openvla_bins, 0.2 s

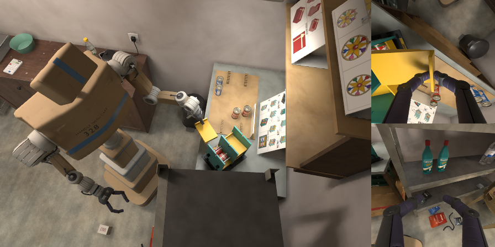R -344 457 1242, 76 58 29, -43 79 -44, 40, tips 0 -29 146, 0 28 147. L 99 -17 1433, 28 39 88, -45 -76 47, 0, tips 0 7 145, 0 -9 146. Base. Camera 2306, -1 -44 -90

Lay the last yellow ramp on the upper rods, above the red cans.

128 128 128 128 128 128 81 128 128 128 128 128 128 127 133 131 121 122 131 0 128 128 128 128 128 128 128 128 128
